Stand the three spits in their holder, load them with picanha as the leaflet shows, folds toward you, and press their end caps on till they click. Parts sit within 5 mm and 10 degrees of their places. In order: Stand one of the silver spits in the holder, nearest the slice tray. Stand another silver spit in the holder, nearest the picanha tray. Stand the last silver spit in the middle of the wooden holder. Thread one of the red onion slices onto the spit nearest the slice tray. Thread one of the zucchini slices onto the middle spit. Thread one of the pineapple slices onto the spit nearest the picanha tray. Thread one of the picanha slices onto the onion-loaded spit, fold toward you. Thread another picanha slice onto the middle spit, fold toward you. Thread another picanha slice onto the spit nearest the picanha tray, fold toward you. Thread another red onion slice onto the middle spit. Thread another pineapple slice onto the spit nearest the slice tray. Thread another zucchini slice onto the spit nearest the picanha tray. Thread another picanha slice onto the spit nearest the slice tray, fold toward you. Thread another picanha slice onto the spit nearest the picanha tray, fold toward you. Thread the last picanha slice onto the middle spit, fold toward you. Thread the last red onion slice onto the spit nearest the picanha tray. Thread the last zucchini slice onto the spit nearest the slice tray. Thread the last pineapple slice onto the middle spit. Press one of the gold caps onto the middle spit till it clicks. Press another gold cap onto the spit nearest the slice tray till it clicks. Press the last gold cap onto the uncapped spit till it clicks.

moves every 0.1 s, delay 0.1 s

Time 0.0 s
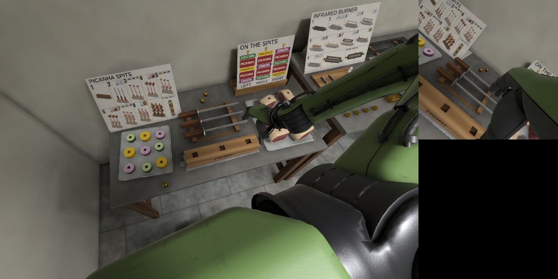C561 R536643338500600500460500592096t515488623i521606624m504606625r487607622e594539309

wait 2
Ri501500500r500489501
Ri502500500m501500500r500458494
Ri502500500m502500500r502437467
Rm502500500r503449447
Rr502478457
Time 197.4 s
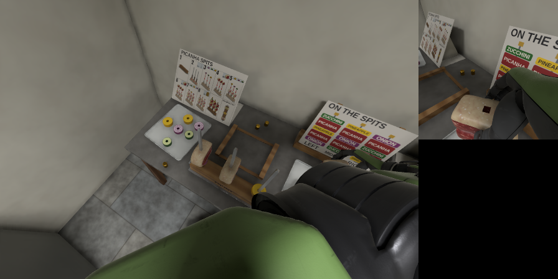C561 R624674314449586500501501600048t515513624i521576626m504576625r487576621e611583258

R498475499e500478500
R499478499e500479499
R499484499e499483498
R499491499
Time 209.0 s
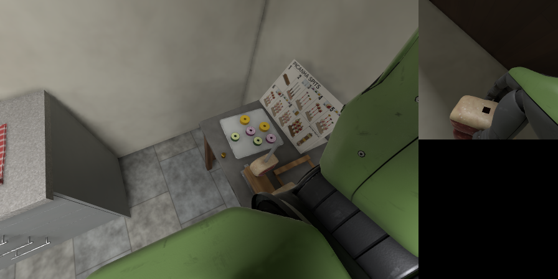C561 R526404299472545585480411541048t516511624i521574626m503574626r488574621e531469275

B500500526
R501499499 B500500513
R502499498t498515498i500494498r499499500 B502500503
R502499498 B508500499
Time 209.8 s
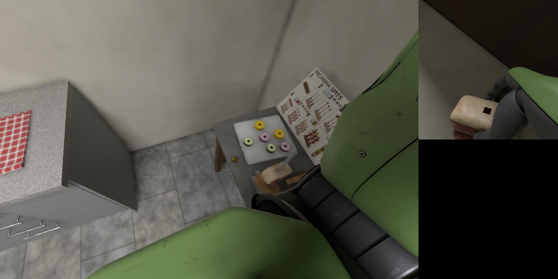C560 R526404298472545585480411540048t515511624i521574625m503574626r487574622e531469276

B545500500
Rt501516499i500494500r500498500 B551500500
B557500500
B561500500
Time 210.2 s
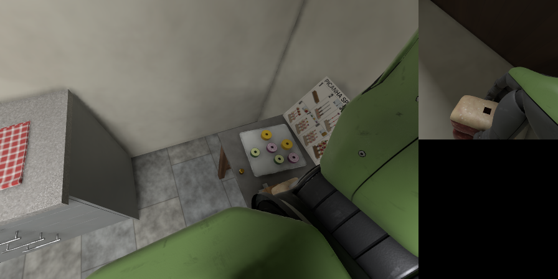C561 R526404299472545585480411541048t515511624i521574625m503574626r487574622e531469275

B565500500
B567500500
B570500500
B571500500
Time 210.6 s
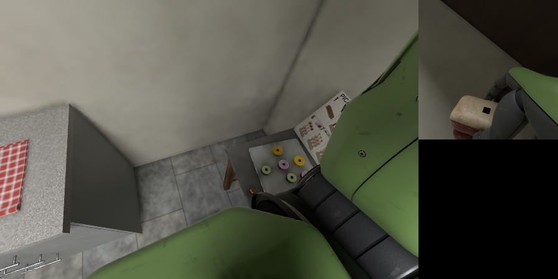C561 R526404299472545585480411541048t515511625i522574626m503574626r487574622e532469275

B570500500
B569500500
B568500500
B566500500
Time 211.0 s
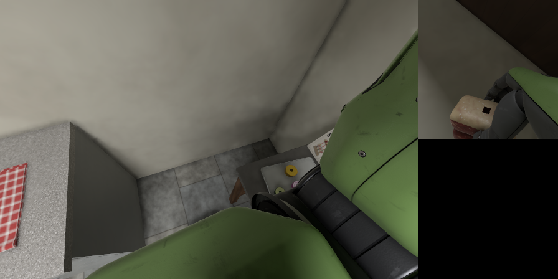C561 R526404299472545585480411541048t515511625i522574626m503574626r487574622e532469275

B563500500
B558500500
B552500500
B546500500
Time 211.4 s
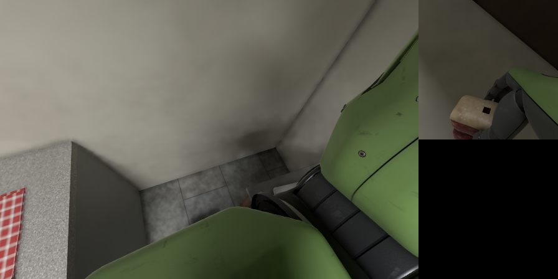C561 R526404299472545585480411541048t515511625i522574626m503574626r487574622e532469274

B540500500
B534500500
Rr500497499 B526500500
B518500500
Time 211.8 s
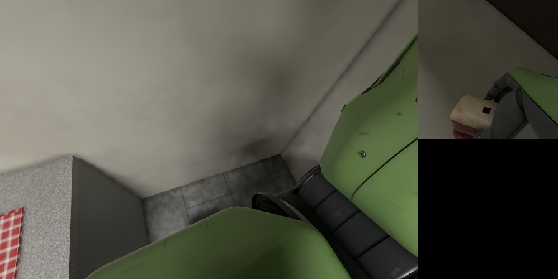C561 R526404299472545585480411541048t515511625i522574626m503574626r487574622e532469274

B510500500
hold
B500500496
B500500491
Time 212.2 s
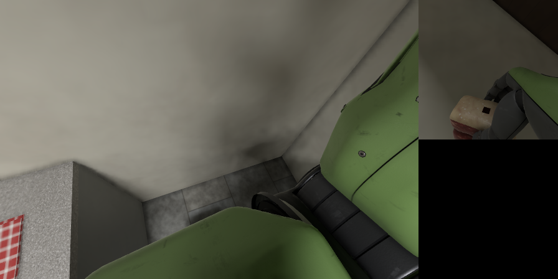C561 R526404299472545585480411541048t516511625i522574626m503574626r487573621e532469274

B500500484
B500500478
B500500473
B500500468
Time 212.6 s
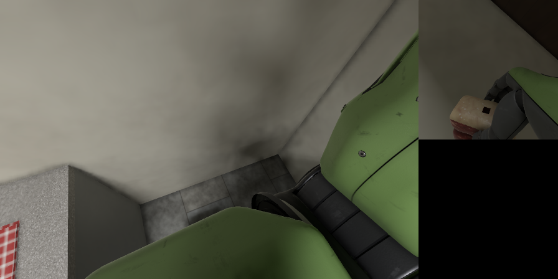C561 R526404299472545585480411541048t516511625i522574626m503574626r487573621e532469275

B500500463
B500500458
R501499498 B500500453
B500500448
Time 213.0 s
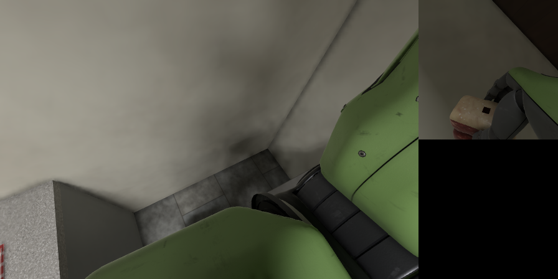C561 R526404299472545585480411541048t516511625i522574626m503574626r487573621e531469275

B500500444
B500500440
B500500436
Rt499516498m500499500r501498500 B500500433
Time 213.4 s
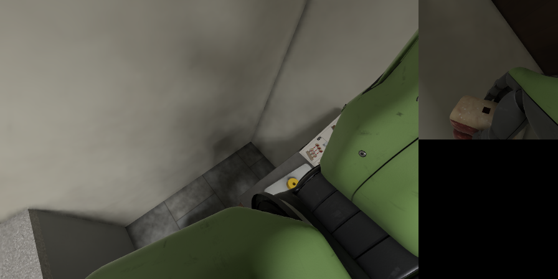C561 R526404299472545585480411541048t516511625i522574626m503574626r487573621e532469275

B500500429
B500500426
B500500423
B500500421
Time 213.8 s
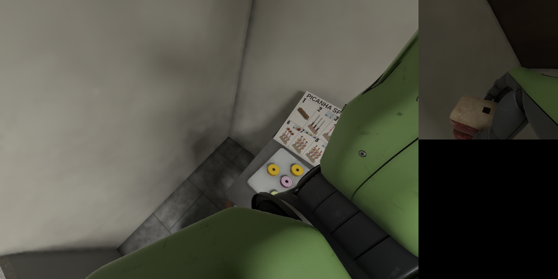C561 R526404299472545585480411541048t516511625i522574626m503575626r488573622e532469275

R500499498 B500500419
B500500418
B500500416
B500500415
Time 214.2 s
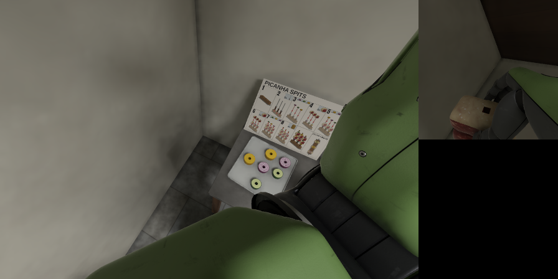C561 R526404299472545585480411541048t516511625i522574626m503575626r488573622e532469275

B500500414
B500500414
B500500414
B500500415
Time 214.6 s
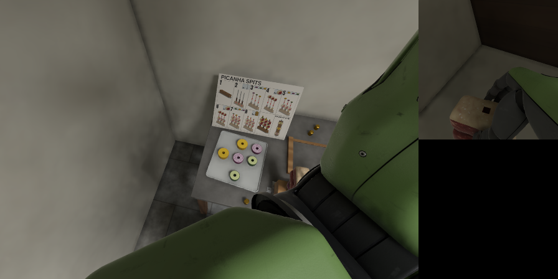C561 R527404299472545585480411541048t516511625i522574626m503575626r488573622e532469275

B500500416
B500500417
B500500418
B500500421
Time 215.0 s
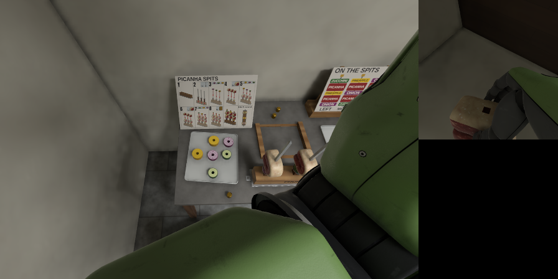C561 R527404299472545585480411541048t516511625i522574626m503575626r488573622e532469275

B500500424
B500500426
B500500429
B500500433
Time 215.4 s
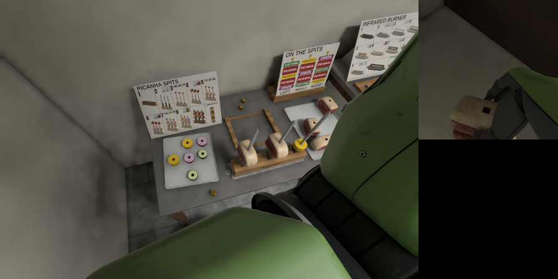C561 R527404299472545585480411541048t516511625i522574626m503575626r488573622e532469275

B500500437
B500500441
B500500444
B500500449
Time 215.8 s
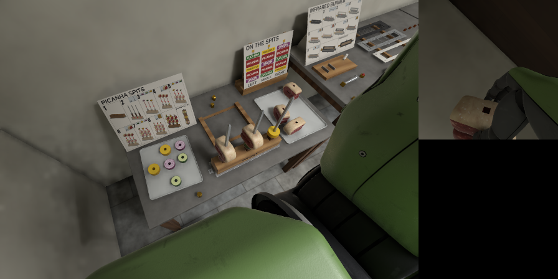C561 R527404299472545585480411541048t516511625i522574626m503575626r488573622e532469275

R499499499 B500500454
B500500459
B500500463
R498499499 B500500469
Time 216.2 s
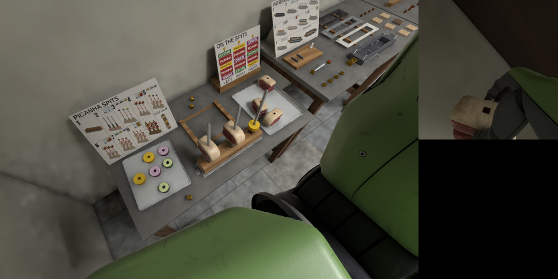C561 R527404299472545585480411541048t516511625i522574626m503575626r488573622e532469275

B500500475
B500500480
B500500485
R499499500 B500500491
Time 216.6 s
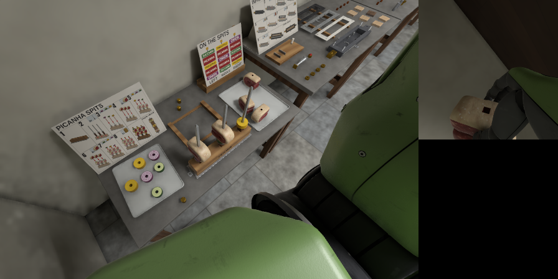C561 R526404299472545585480411541048t516511625i522574626m503575626r488573622e531469275

hold
hold
hold
R499505512494499505500
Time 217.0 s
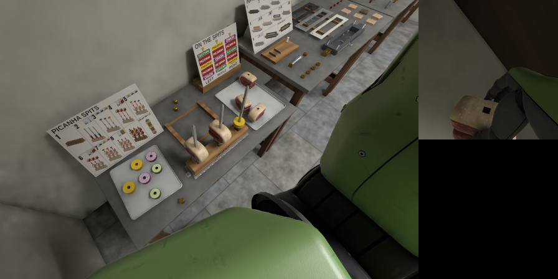C561 R526404299472545585480411541048t516511625i522574626m503575626r488573622e531469275

R499511528486499511500
R499518546479499517500
R500523558475500521500
R500526563475502522500
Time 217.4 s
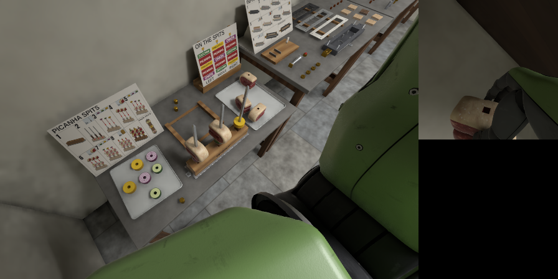C561 R526409310463555575492418557048t515511625i522574626m503575626r488573622e533471281

R500528562476503520500
R500530558479505517500
R500532555482506515500
R501535554484507513500
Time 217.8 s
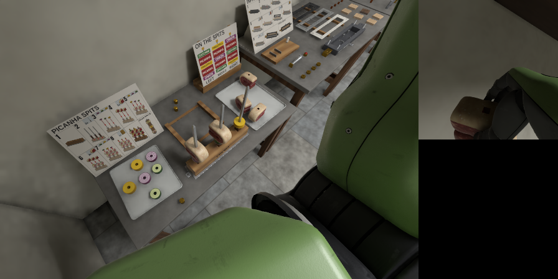C561 R525422336447565554516445582048t515512624i522574626m503575626r488574622e535476291

R501537555486507510500
R502539553488507507500
R503542550490507505500t502515498i499493498m500498499r500497499
R504544546492508504500
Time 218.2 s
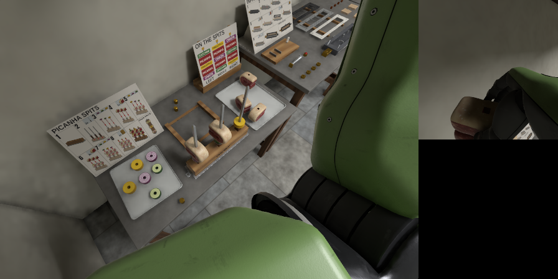C561 R525439359442568545532468589048t514512624i522574626m503575626r488574622e535486306

R505546543493509503500
R506549540495509502500
R508551537496509501500
R508554534496510501500
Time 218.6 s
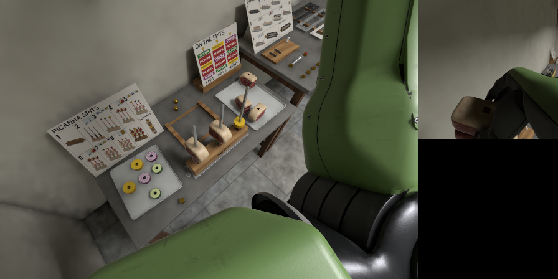C561 R527459379444569545545480587048t515512624i521575625m503575625r488574621e534502321

R509556529497511501500
R509558524498511500500
R509559520498510499500
R508560515497510499500
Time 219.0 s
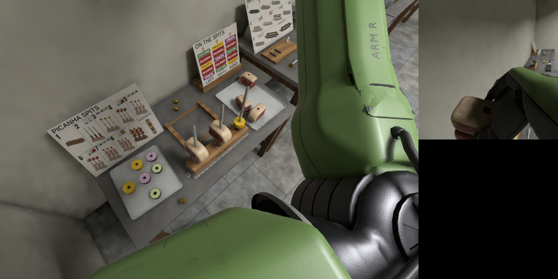C561 R531484393451571550558484580048t515512624i521575625m503575625r488574621e535526332

R508561511498510499500
R509562507498510499500
R509563503497510499500
R509563499497509498500
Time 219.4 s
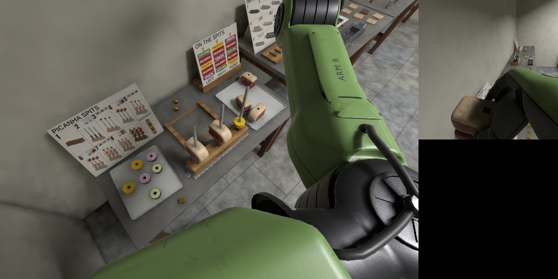C561 R535512400460574555570485570048t515512624i521575625m503575625r488574621e540552335

R508563496497509498500t503514499m500497500
R507562492497508498500
R507562489497508497500
R508562486497507497500
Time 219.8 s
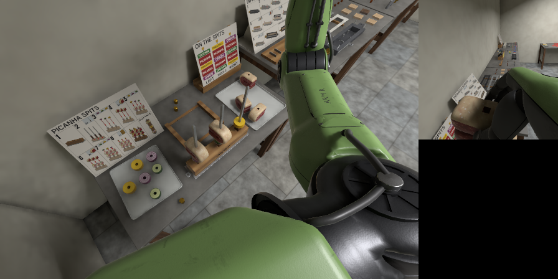C561 R539541399470577557578486561048t516512624i521575625m503575626r488574621e549575330

R507561483496507498500
R507560480496506498500t500514498
R507560478496505498500
R507559476496505498500
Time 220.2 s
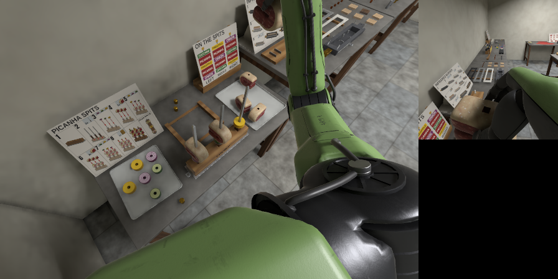C561 R542569392479580556584486553048t516512625i521575625m503574626r488573621e559594319

R507558474496504498500
R506556471496503498500
R506554470496503499500
R505544473496502500500
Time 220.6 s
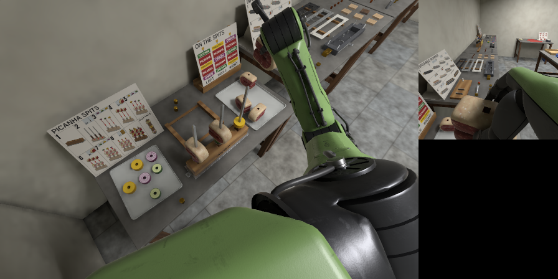C561 R546595381484584552586486548048t516512624i521575625m503574626r488573621e572606302

R503533478496501500500
R501517488
R499505496499500500500
hold
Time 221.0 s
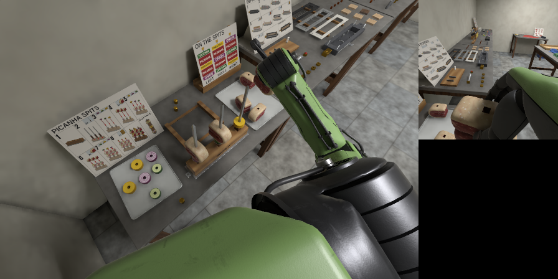C561 R548611372486586549587488547048t515512624i521575625m503574626r488573621e578610291

hold
hold
hold
R491499506500496500500
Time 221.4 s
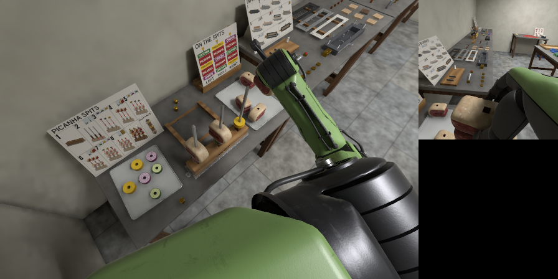C561 R548611372486586548587488547048t515512624i521575625m503574626r488574621e578610291

R482500514499492501500
R476500518499489501500
R474500519500488500500
R478501515500490500500
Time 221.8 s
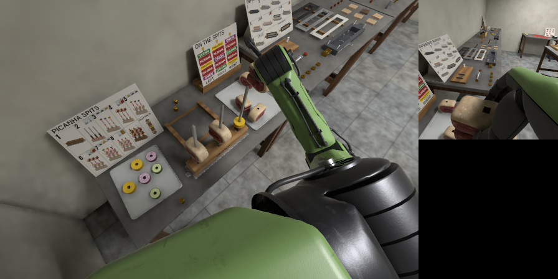C561 R542611377480587546582489556048t515512624i521575625m503574626r488574621e572613294

R484502510501493501500
R491505504501495501500
R496508501
R499510499500498500500
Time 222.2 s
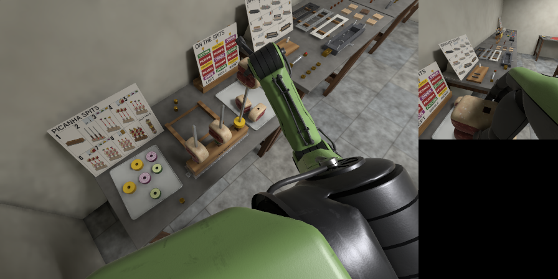C561 R535613382475587544575489565048t516512624i521575625m503574626r488574621e566616295

R499510499
R499510499500498500500
R499509499
R500505499
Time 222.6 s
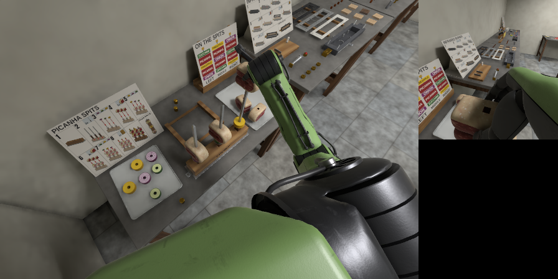C561 R534618382474587543573489567048t516512624i521575625m503574626r488574621e567617292

hold
hold
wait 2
Rt500514498i501493499
R499498499
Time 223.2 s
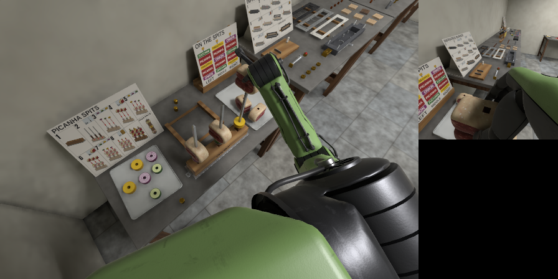C561 R535620382474587543573489567048t515512624i521575625m503574626r488574621e567617292

hold
hold
R499499499
R499503499e500505500
R499508499e500510500
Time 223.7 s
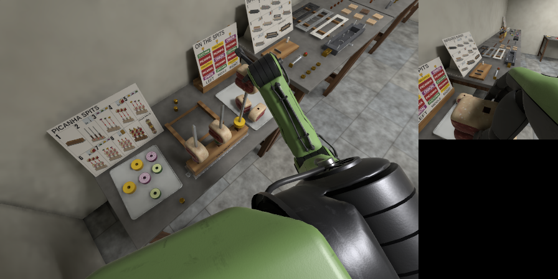C561 R534620382474587543573489567048t515512624i522575625m503575626r488574621e567617292

R499513499e499516501
R499518499e499520501
R499522499e500522499
R499525499e500522497
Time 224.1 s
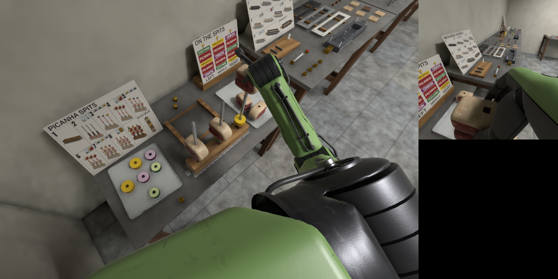C561 R534620382474587542573489567048t515512624i522575625m503575626r488574621e567617292

R499524499e500522498
R499523499e500522499
R499521499e500522500
R499520499e500522501
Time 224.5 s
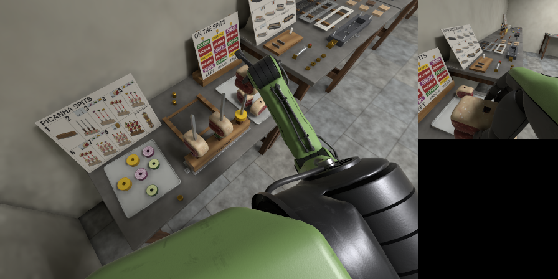C561 R534621382473587542573489568048t515512624i522575625m503575626r488574621e567618291

R499521499e500522500
R499521500e500522500
R499521500e500522500
R499520499e500522500
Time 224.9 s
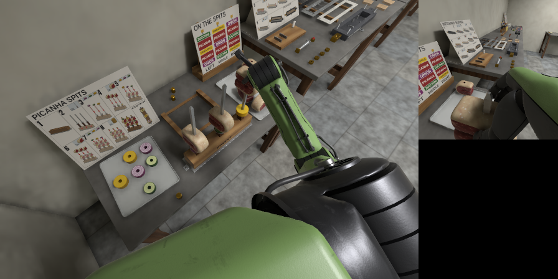C561 R534621382473587542573489568048t515512624i522575625m503575626r488574621e567618291

R500520499e500522500
R500521499e501522500
R499522499e500522499
R499522499e500522499
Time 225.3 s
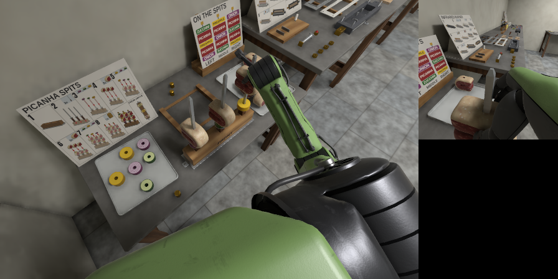C561 R534621382473587542573489568048t515512624i522575625m503575626r488574621e567618291

R499521500e500522500
R499520500e500521500
R499520499e500521500
R499519499e500521500
